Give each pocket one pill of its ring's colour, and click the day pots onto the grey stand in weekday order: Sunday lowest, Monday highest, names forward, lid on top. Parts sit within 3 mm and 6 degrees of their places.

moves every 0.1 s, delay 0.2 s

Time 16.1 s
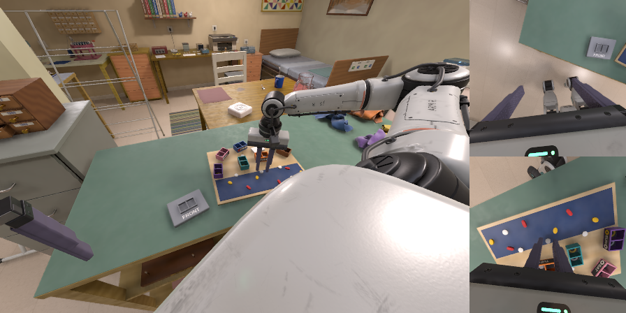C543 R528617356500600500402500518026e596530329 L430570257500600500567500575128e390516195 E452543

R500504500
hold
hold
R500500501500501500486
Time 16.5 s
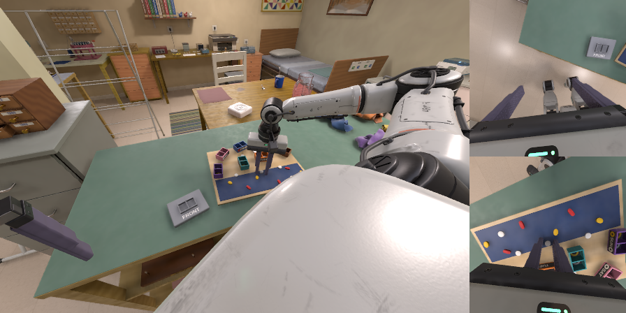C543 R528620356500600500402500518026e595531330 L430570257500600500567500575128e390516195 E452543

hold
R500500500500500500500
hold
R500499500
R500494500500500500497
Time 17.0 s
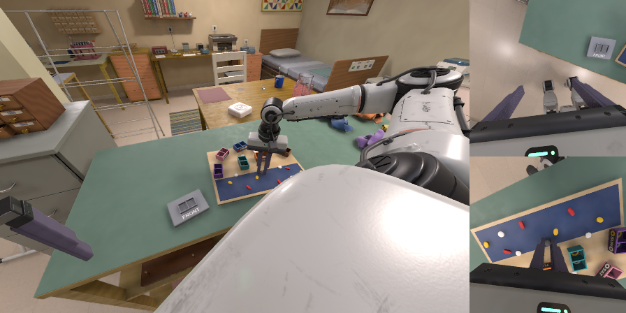C543 R528620356500600500402500519014e595531330 L430570257500600500567500575128e390516195 E452543

R498487501
R492480506500498500500
R484477511500495500500
R476484517500493500500
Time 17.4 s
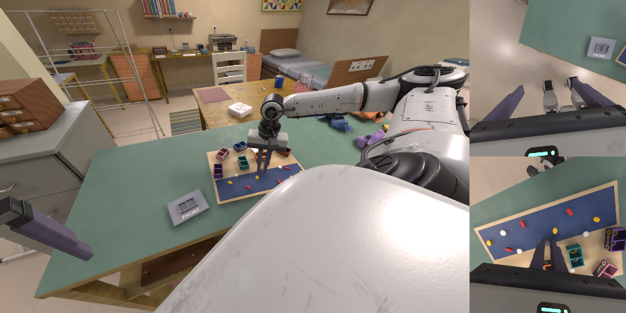C543 R527616356500600500402500518014e595531330 L430570257500600500567500575128e390516195 E452543

R470494522500492500500
R468500522500492499500e467542518
R472502519500493499500
R481505513501495500500
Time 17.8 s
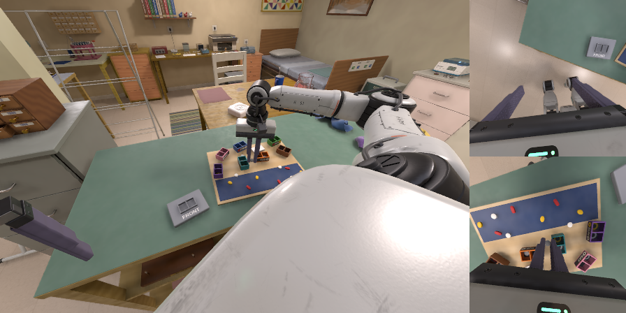C543 R516611364500600499400500508014e588544336 L430570257500600500567500575128e390516195 E452543

R490508506501497500500
R496505503
hold
hold
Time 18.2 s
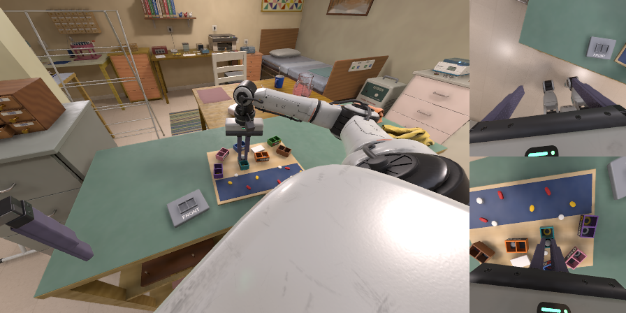C543 R509613369500600500400500501014e577554340 L430570257500600500567500575128e390516195 E452543

hold
hold
R500500500500500500512
hold
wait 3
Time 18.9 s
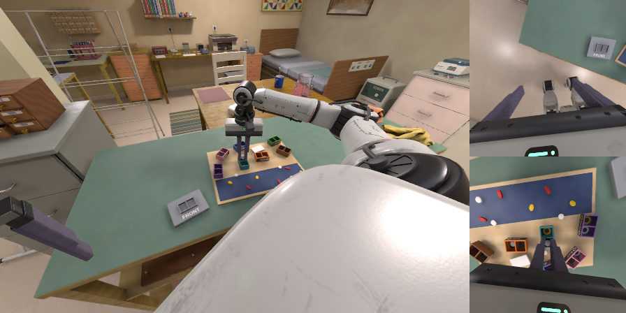C543 R509613369500600500400500501014e577554340 L430570257500600500567500575128e390516195 E452543

hold
hold
R500497504500499500500
R501494510500498500500
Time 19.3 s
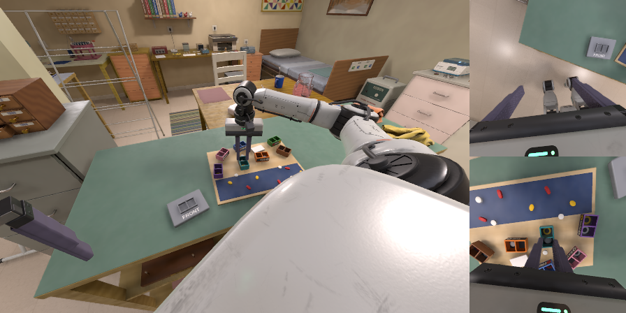C543 R509613369500600500400500501026e577554340 L430570257500600500567500575128e390516195 E452543

R501494519500496500500
R501497525500494500500
R501499521500495500500
R501500513
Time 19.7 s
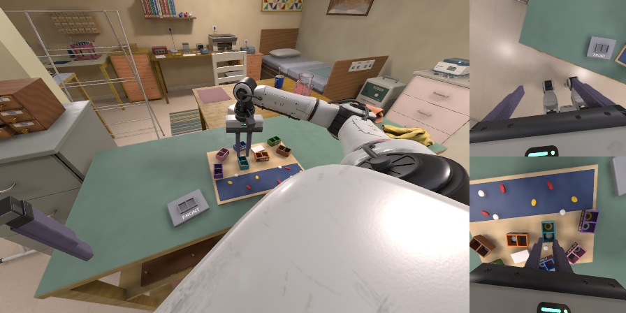C543 R509611374500600500400500498026e575554341 L430570257500600500567500575128e390516195 E452543

R501500506500499500500
hold
hold
hold
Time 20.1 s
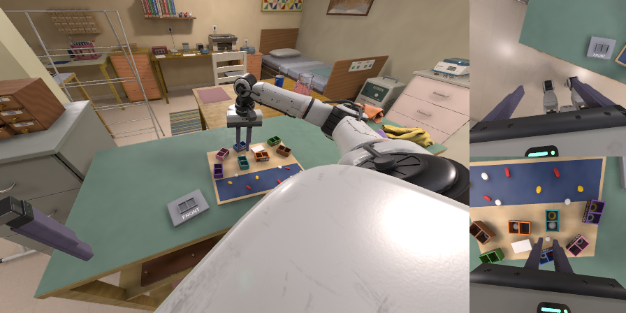C543 R510611380500600499400500493026e573555342 L430570257500600500567500575128e390516195 E452543

hold
R500507500501500500500
R499514501
R500518500
R500520500
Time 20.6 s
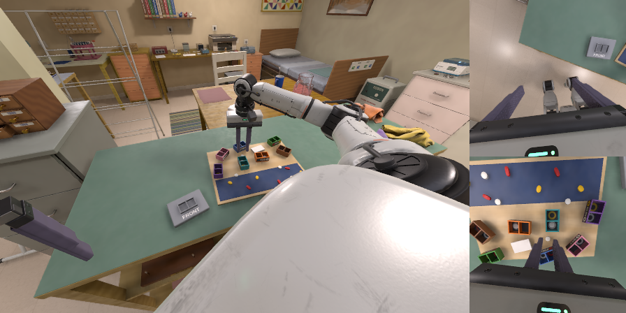C543 R509612380500600500400500493026e573555342 L430570257500600500567500575128e390516195 E452543

R500516500
R499510500
R500504500
hold
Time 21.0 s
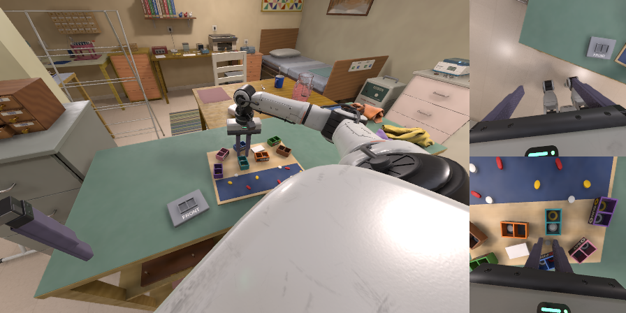C543 R509620380500600500400500493026e573557341 L430570257500600500567500575128e390516195 E452543

R500500500
R500500500500500500486
hold
R500500500
hold
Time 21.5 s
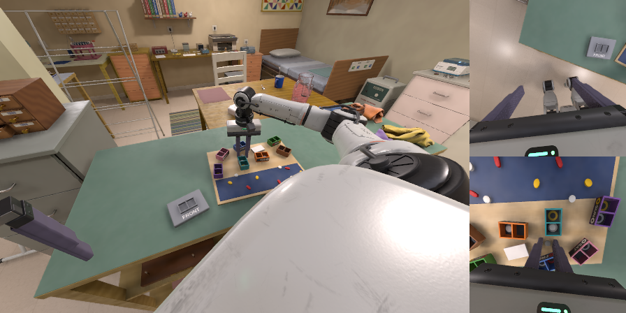C543 R509621381500600500400500493026e573557341 L430570257500600500567500575128e390516195 E452543

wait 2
R500499500500500500497
R500494500
R500487500
R500479500
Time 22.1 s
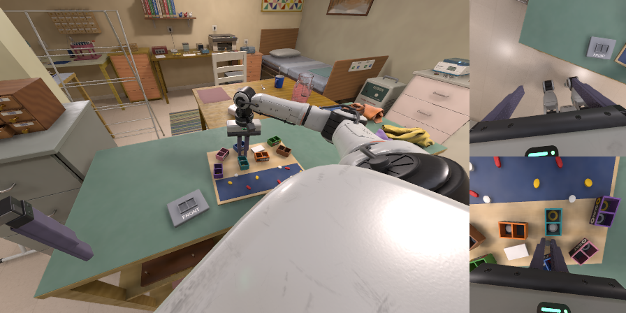C543 R509621381500600500400500493014e573557341 L430570257500600500567500575128e390516195 E452543

R500475500
R499482500
R497492500
R490499498499503500500
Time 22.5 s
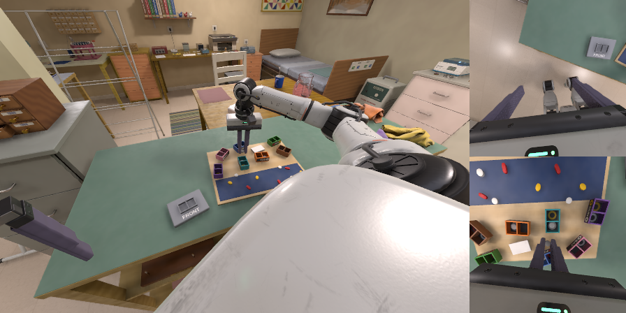C543 R509613381500600500400500492014e573555342 L430570257500600500567500575128e390516195 E452543

R481500497500505500500
R470500495500507500500
R462500494500509500500
R461502493500510500500
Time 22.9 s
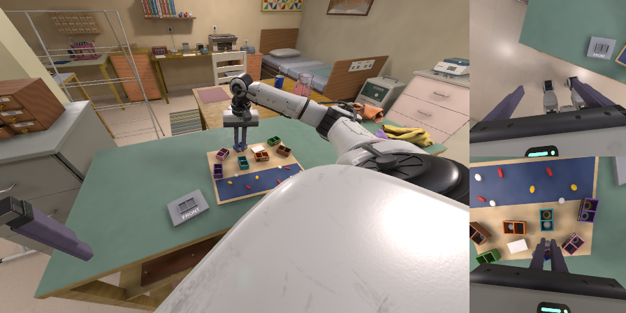C543 R505611380500600500400500496014e569556343 L430570257500600500567500575128e390516195 E452543

R465503494501509500500
R476505496501506500500
R488507498500503501500
R496505499
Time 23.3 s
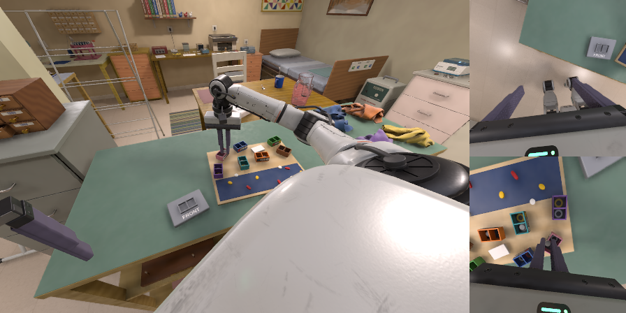C543 R489611377500600500401500510014e554561345 L430570257500600500567500575128e390516195 E452543

R499502500
R499500500500500500500
hold
R500499500
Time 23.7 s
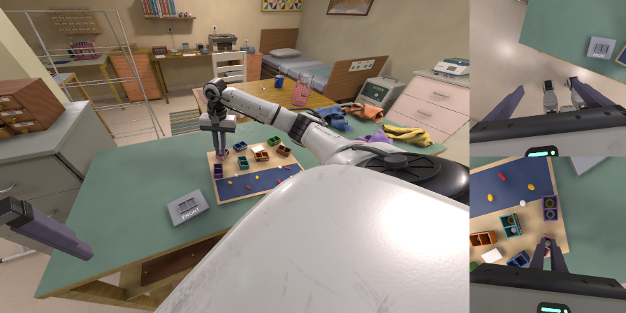C543 R485613377500600500401500513014e552562345 L430570257500600500567500575128e390516195 E452543

R501493500
R500484500
R500470500e500480506
R500460500e500467509
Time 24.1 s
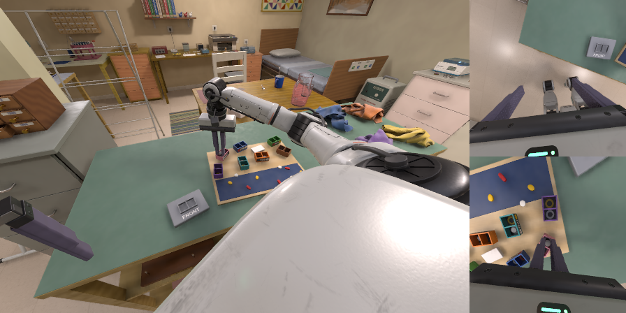C543 R485613376500600500401500513014e552562345 L430570257500600500567500575128e390516195 E452543

R501466501e500471507
R500480500e499482504
R500492500e501493501
R500497500e501498500
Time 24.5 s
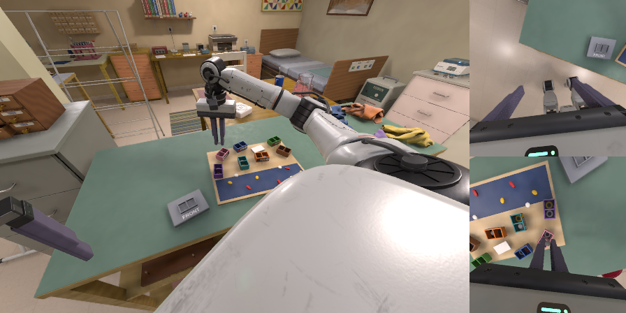C543 R485598377500600500401500513014e552551348 L430570257500600500567500575128e390516195 E452543

hold
hold
R500507500
R500516500
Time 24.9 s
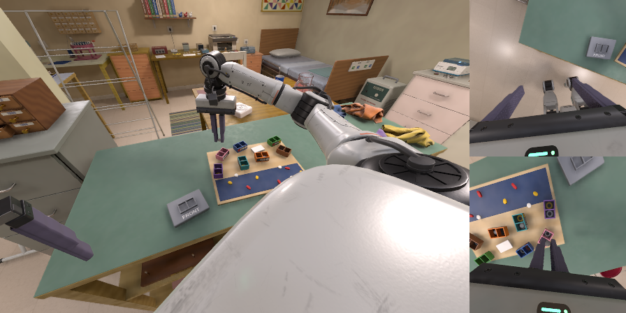C543 R485596377500600500401500513014e552549348 L430570257500600500567500575128e390516195 E452543

R500530500
R500540500
R500534501
R500521501
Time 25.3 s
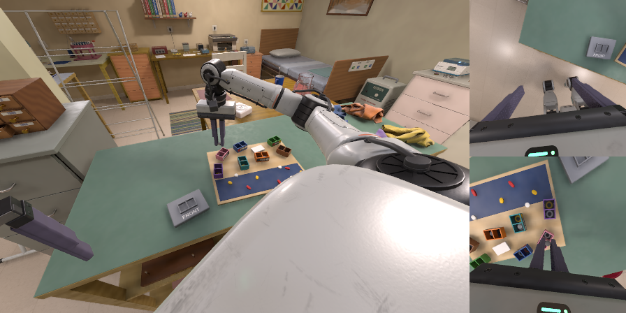C543 R485603377500600500401500513014e553551348 L430570257500600500567500575128e390516195 E452543

R500509500
hold
hold
hold
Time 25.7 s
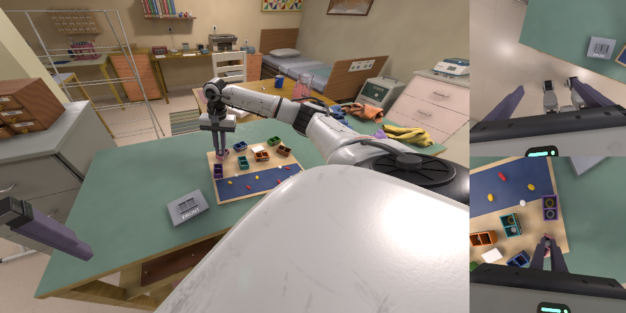C543 R485613377500600500401500513014e554555347 L430570257500600500567500575128e390516195 E452543

R500500500
R500500500500500500512
hold
hold
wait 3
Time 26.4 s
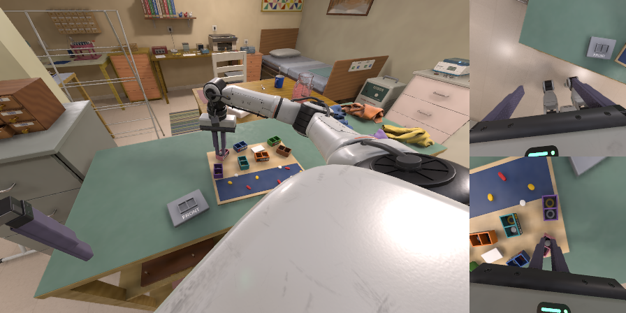C543 R485613377500600500401500513025e554555347 L430570257500600500567500575128e390516195 E452543

R500498498
R502495494500501500500
R506494484500505500503
R510496469500508500500
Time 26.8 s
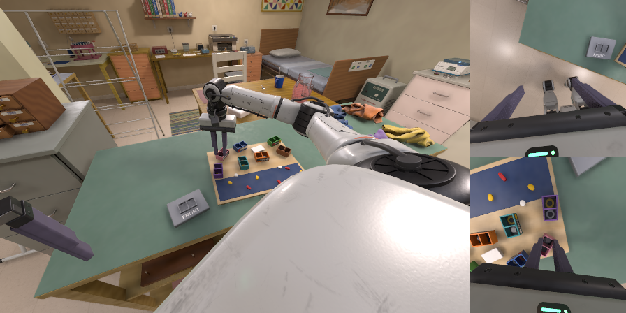C543 R485613376500600500401500513026e554555347 L430570257500600500567500575128e390516195 E452543

R513498457500510500500
R515499451500512500500
R515500450499513500500
R515501454499512500500
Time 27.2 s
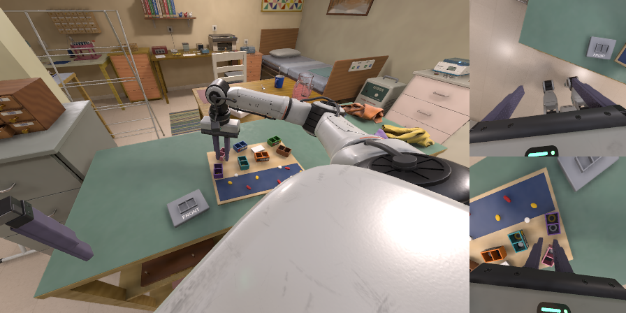C543 R489611364500600501403499524029e562554346 L430570257500600500567500575128e390516195 E452543

R512501464499509499500
R507500478499506499500
R503500490
R501500496
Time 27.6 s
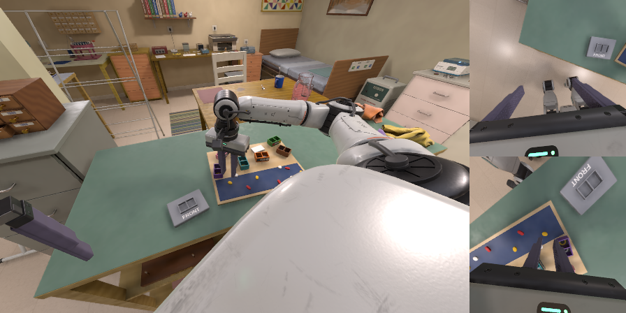C543 R495611345500600501408499540029e570553343 L430570257500600500567500575128e390516195 E452543

R500500499499500500500
hold
hold
R499506500
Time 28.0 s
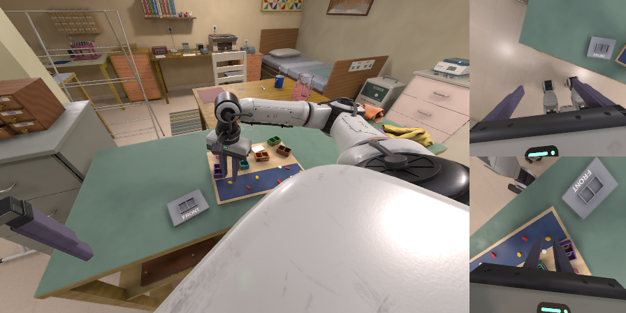C543 R496611342500600500409500542029e571553343 L430570257500600500567500575128e390516195 E452543

R499513500
R500518500
R500519500500501500500
R500515500
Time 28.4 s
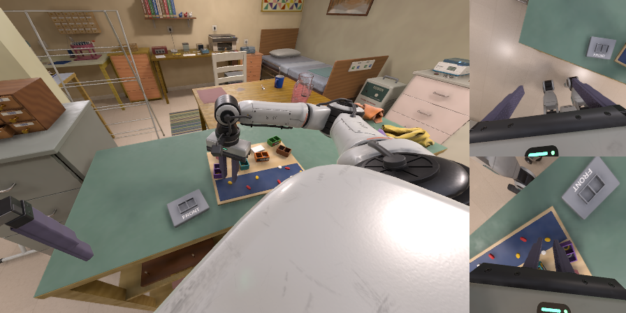C543 R496614342500600500409500542029e570553343 L430570257500600500567500575128e390516195 E452543

R500509500500500501485
R500504500
hold
R500500500
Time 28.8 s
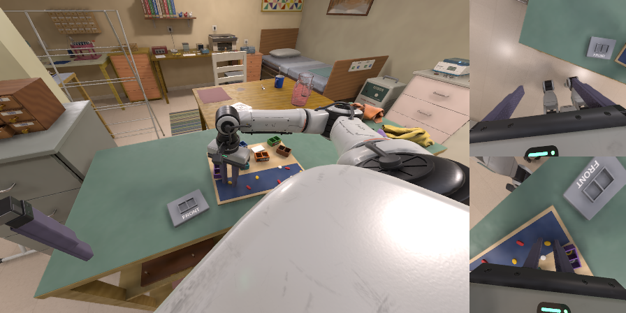C543 R496620342500600500410500543029e571555342 L430570257500600500567500575128e390516195 E452543

R500499500
R500494500500500500497
R500487501
R500480501
